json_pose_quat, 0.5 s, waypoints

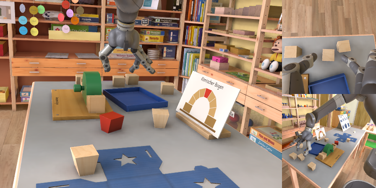R 607 331 819, -1 44 -90, 100 1 0, 73, tips 0 -49 175, 30 122 160, 0 47 178, -30 122 159. Base. Camera 455 -793 1041, 20 94 -28, 98 -19 7
{"arm": {"position": [0.607, 0.331, 0.819], "rotation": [0.160, -0.685, -0.693, -0.158], "gripper": 0.073, "thumb": [0.000, -0.049, 0.175], "index": [0.030, 0.122, 0.160], "middle": [0.000, 0.047, 0.178], "ring": [-0.030, 0.122, 0.159]}, "base": [0.000, 0.000, 0.000]}

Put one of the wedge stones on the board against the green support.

{"arm": {"position": [0.606, 0.329, 0.782], "rotation": [0.161, -0.682, -0.696, -0.157], "gripper": 0.056, "thumb": [0.000, -0.040, 0.176], "index": [0.030, 0.125, 0.156], "middle": [0.000, 0.038, 0.178], "ring": [-0.030, 0.124, 0.157]}}
